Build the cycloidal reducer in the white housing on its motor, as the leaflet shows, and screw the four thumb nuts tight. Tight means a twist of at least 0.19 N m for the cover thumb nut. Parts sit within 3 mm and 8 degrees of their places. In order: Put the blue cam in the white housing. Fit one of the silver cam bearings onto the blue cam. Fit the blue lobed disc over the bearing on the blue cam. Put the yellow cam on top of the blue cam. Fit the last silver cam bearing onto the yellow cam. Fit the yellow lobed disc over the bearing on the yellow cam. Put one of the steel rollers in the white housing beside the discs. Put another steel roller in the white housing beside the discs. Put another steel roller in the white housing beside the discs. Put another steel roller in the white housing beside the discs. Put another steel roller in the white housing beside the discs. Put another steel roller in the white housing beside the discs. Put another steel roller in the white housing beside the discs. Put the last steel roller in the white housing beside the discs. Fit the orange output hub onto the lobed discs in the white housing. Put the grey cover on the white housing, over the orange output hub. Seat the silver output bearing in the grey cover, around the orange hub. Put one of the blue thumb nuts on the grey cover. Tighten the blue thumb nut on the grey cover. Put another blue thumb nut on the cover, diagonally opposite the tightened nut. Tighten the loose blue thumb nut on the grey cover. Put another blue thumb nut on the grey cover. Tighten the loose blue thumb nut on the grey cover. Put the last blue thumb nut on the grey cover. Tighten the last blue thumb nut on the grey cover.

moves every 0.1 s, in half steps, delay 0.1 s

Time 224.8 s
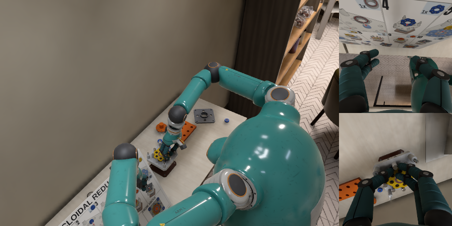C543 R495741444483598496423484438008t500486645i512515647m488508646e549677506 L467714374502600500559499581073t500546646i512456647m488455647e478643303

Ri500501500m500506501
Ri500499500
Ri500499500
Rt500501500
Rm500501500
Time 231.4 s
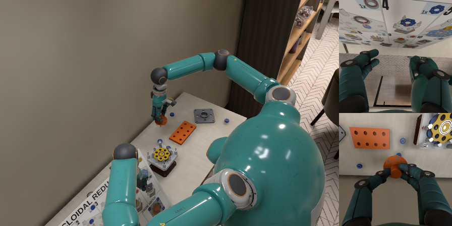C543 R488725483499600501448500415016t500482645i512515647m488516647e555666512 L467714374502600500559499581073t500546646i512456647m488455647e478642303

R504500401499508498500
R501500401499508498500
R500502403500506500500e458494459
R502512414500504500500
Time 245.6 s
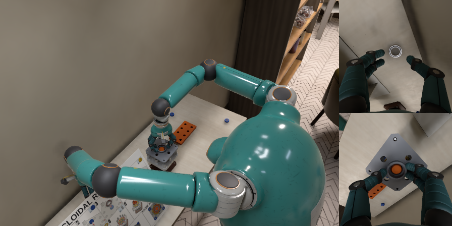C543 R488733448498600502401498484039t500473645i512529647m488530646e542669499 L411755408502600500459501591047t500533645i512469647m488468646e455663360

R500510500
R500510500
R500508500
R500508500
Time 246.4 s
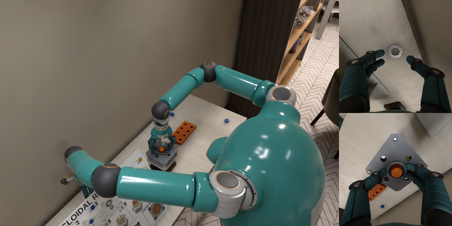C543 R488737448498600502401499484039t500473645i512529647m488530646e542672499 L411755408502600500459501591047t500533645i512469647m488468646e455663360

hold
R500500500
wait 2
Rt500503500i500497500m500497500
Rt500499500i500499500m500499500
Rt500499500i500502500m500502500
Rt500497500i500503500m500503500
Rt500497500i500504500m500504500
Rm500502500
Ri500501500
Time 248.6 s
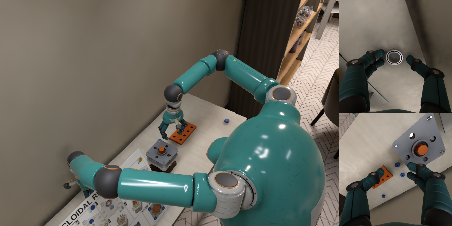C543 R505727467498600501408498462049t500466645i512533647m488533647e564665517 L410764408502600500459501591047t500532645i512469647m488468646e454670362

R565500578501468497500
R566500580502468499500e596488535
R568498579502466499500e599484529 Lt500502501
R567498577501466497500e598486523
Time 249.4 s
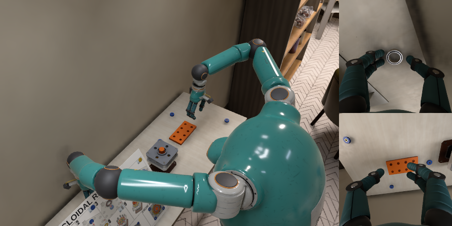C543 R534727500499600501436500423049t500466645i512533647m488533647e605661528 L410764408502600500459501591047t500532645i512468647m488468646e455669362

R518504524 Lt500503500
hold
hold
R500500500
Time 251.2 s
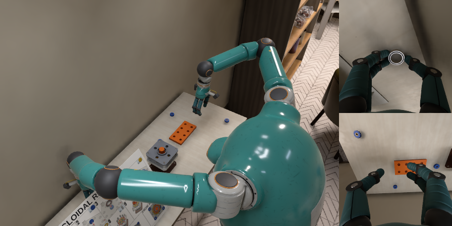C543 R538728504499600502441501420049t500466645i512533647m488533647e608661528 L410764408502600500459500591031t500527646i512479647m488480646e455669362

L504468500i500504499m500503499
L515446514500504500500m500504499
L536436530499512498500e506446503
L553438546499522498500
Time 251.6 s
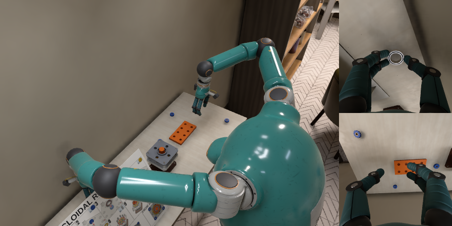C543 R538728504499600502441501420049t500466645i512533647m488533647e608661528 L413756410502600500461501592030t500526646i512479647m488479647e455661361

L567446557500530500500
L573452560500534500500
L574454562500534500500
L574454562500534500500
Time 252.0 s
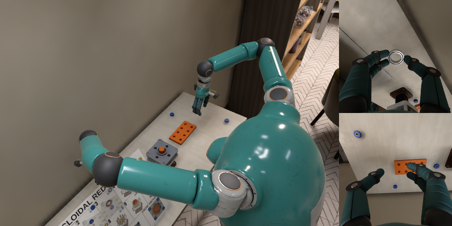C543 R538728504499600502441501420049t500466645i512533647m488533647e608661528 L428744422502600499483501599030t500526646i512479647m488479647e457652365

L575454563501534497500
L577456562501534497500
L577456562500534500500e520470539
L577456560500534500500e522470543
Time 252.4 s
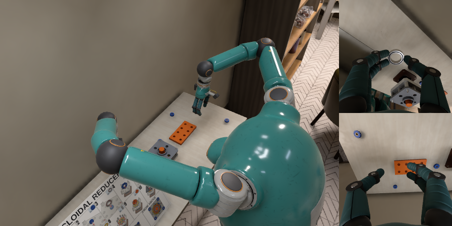C543 R538728504499600502441501420049t500466645i512533647m488533647e608661528 L442735434502600500506500600030t500526646i512479647m488479647e459647369

L579456559502534499500e523472540
L587466547501534497500
L594470532499534498500
L601480512500534500500
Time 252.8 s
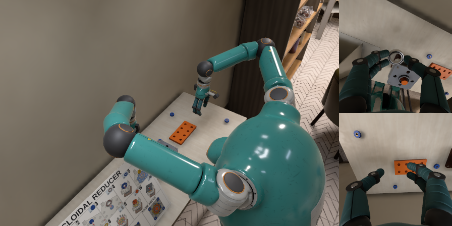C543 R538728504499600502441501420049t500466645i512533647m488533647e608661527 L462725447502600500535500594030t500526646i512479647m488479647e465640379

L603490499502534499500
R500500500 L596506491502528499500
L584520489501522497500
L552532491499512498500
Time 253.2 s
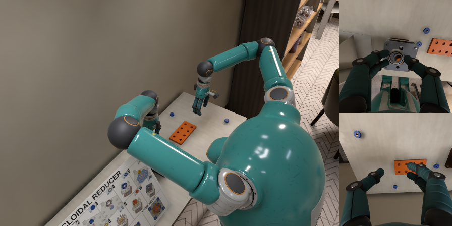C543 R538728504499600502441501420049t500466645i512533647m488533647e608661527 L484724447501600500556499583030t500526646i512479647m488479647e468636382

L523536496e503510517
L506524499e503504510
hold
hold
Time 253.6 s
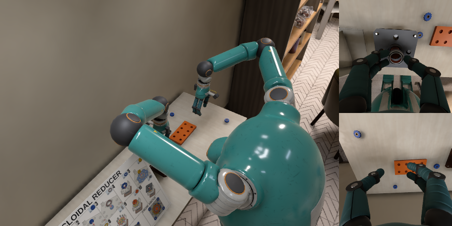C543 R538728504499600502441501420049t500466645i512533647m488533647e608661527 L489730446502600500558499581030t500526646i512479647m488479647e468638384

hold
hold
hold
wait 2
L497502499501500502500
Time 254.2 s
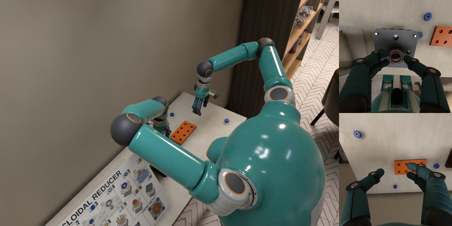C543 R538728504499600502441501420049t500466645i512533647m488533647e608660527 L489730446502600500558499581030t500526646i512479647m488479647e468638384

L495504498
L496506498501500502500
L499508498
L500508500
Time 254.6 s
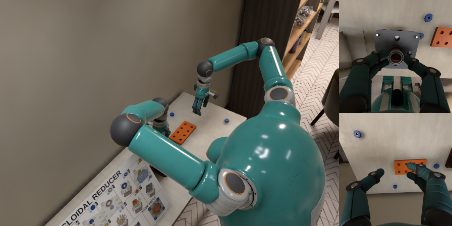C543 R538728504499600502441501420049t500466645i512533647m488533647e608660527 L488731446501600501558499581030t500526646i512479647m488479647e468638384

L501506502
L501506502
L500508500
L500508500
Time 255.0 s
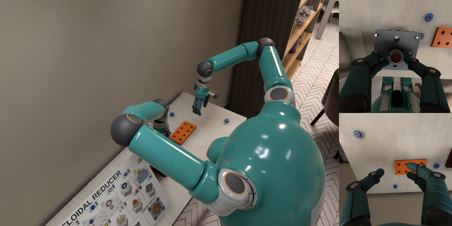C543 R538728504499600502441501420049t500466645i512533647m488533647e608660527 L489733446501600501558499581030t500526646i512479647m488479647e468639385

L502508499
L502508499
L500508500
L500506500
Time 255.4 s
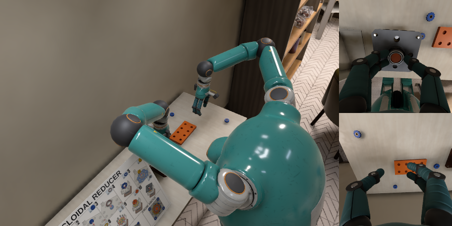C543 R538728504499600502441501420049t500466645i512533647m488533647e608660527 L489734446501600501558499581030t500526646i512479647m488479647e468639385

L500504500
hold
L500504500
hold
L500500500
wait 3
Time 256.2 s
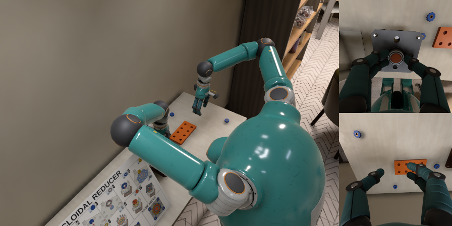C543 R538728504499600502441501420049t500466645i512533647m488533647e608661527 L489735446501600500558499581030t500526646i512479647m488479646e468640385

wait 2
Lt500496499i500503499m500503500
Lt500499500i500501500m500501500
Lt500501500i500499500m500499500
Lt500502500i500498500m500497500
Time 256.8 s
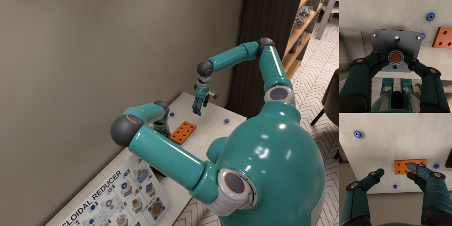C543 R538728504499600502441501420049t500466645i512533647m488533647e608660527 L489735446501600501558499581030t500527646i512479647m488479647e468640385

Lt500504500i500496500m500496500
hold
Lt500501500i500495500m500496500
Lt500499500i500497500
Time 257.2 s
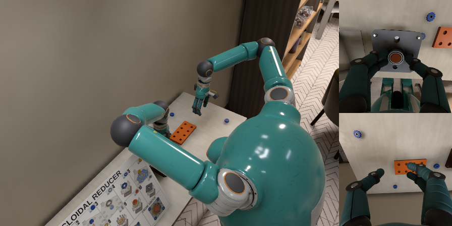C543 R538728504499600502441501420049t500466645i512533647m488533647e608660527 L489735446501600501558499581038t500530646i512475647m488475647e468640385

hold
hold
Lt500494500i500506500m500506500
Lm500506500
Lt500494500
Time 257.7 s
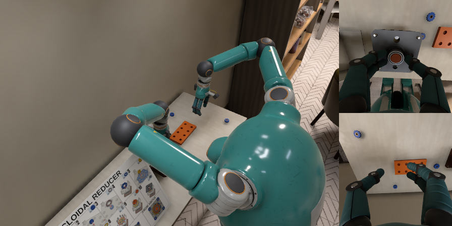C543 R538728504499600502441501420049t500466645i512533647m488533647e608660527 L489735446501600501558499581032t500526646i512476647m488477647e468640385

Lt500500499i500506500m500506500
Lt500496498i500503499m500503499
Lt500493497i500504498m500504498
hold
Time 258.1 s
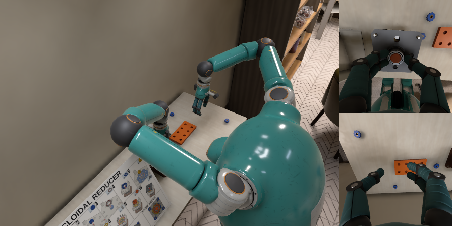C543 R538728504499600502441501420049t500466645i512533647m488533647e608660527 L489735446501600501558499581030t500526646i512478647m488478647e468640385

hold
Lt500493499i500504499m500504499
hold
hold
hold
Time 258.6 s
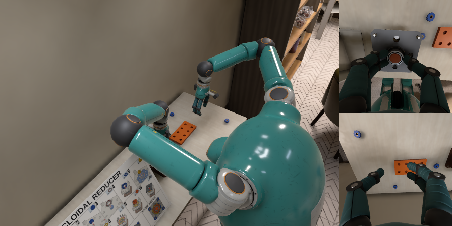C543 R538728504499600502441501420049t500466645i512533647m488533647e608660527 L489735446501600501558499581029t500525646i512478647m488478646e468640385

hold
hold
L501502497
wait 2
L500504500
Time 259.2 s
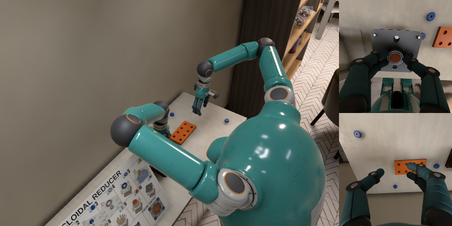C543 R538728504499600502441501420049t500466645i512533647m488533647e608660527 L489735446501600501558499581027t500523646i512478646m488479646e468640385

hold
hold
hold
L500500500
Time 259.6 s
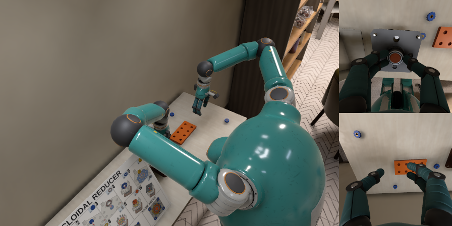C543 R538728504499600502441501420049t500466645i512533647m488533647e608661527 L489735446500600500558499581029t500524646i512478646m488478646e468640385

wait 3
Lt500496499i500502499m500502499
Lt500499500i500501500m500501500
Lt500501500i500499500m500499500
Lt500503500i500498500m500498500
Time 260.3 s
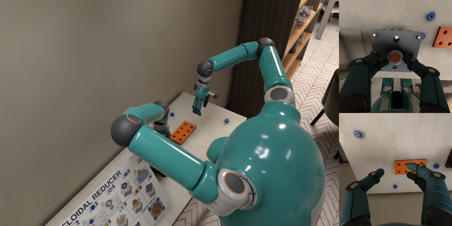C543 R538728504499600502441501420049t500466645i512533647m488533647e608660527 L489735446501600501558499581031t500525646i512477647m488478646e468640385

Lt500504500i500496500m500496500
Lm500496500
Li500497500
hold
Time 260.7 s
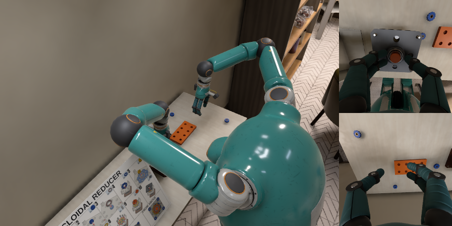C543 R538728504499600502441501420049t500466645i512533647m488533647e608660527 L489735446501600501558499581039t500529646i512473647m488473647e468640385

Lt500500499
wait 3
R505478502t500502500i500497500m500497500 L500472500
R515460506t500505500i500495500m500495500 L497442499
R539478517i500495500m500495500 L497416499
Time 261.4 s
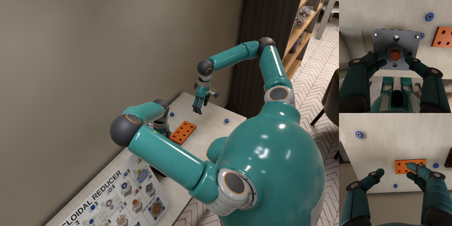C543 R539723505499600502441501420046t500468645i512531647m488531647e610658527 L488729446501600501558499581039t500529645i512473647m488473647e468637383

R565514525t500505500i500495500m500495500 L498404497
R575538531t500501500i500499500m500499500 L492398491
R575548531t500505499i500496499m500496499 L485400481e511454455
R572552530t500501500i500499500m500499500 L472410463
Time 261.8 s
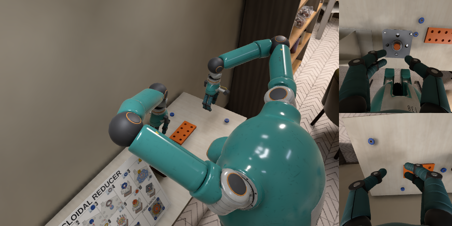C543 R555730511499600502441501419038t500472645i512527647m488527647e627657524 L487707444500600501558499581039t500529645i512473647m488473647e470627374

R572552530t500504499i500496499m500496499 L460420447499500498500
R571554529t500501500i500499500m500499500 L453434433
R567554529t500504499i500497499m500497499 L447444427
R556556526t500499501i500500501m500500501 L447456419
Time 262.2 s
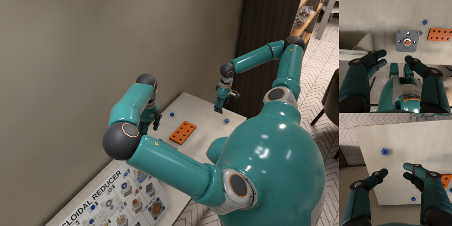C543 R570742517500600502441501419032t500475645i512524646m488525646e639654518 L477692430501600501558498581039t500529645i512473647m488473647e469624356

R543556519 L452468415e501500412
R525548511 L459492408e503508408
R509536504 L473516403e502522407
R500520500 L484538403497500499500e503530408
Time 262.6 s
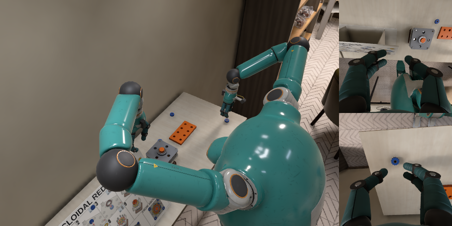C543 R577752520500600502441501419034t500474646i512525647m488525647e641655518 L468690410501600501559498581039t500529645i512473647m488473647e469626336

L492552408e505536416
L498558411499500498500e512538415
L498560411e519538416
L497558414e523542418
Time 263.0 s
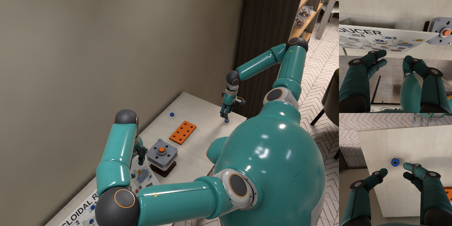C543 R576753520500600502441501419034t500474646i512525647m488525647e640656518 L467702390502600501559498581039t500529645i512473647m488473647e472634317

L498556419
L499550434
L500540452500502500500
L500524475
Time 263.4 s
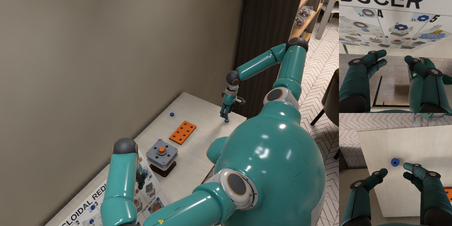C543 R576753520500600502441501419034t500474646i512525647m488525647e640656518 L467713375501600501559498581039t500529645i512473647m488473647e477642303

hold
hold
hold
R502516499
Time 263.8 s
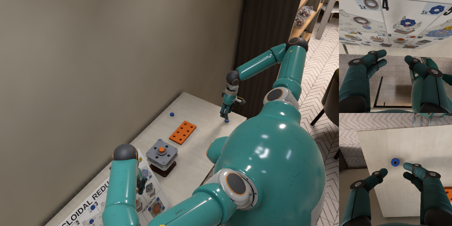C543 R576753520500600502441501419034t500474646i512525647m488525647e640656518 L467714374501600501559498581039t500529645i512473647m488473647e478643302

R503534498498500501500
R504542500
R504542500
R503534498
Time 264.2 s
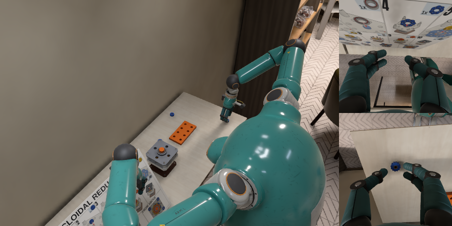C543 R577761520499600501441500419034t500474646i512525647m488525647e638660520 L467714374501600501559499581039t500529645i512473647m488473647e478643302

R503526498
R500514500
R500506500498500501500
Ri500501500
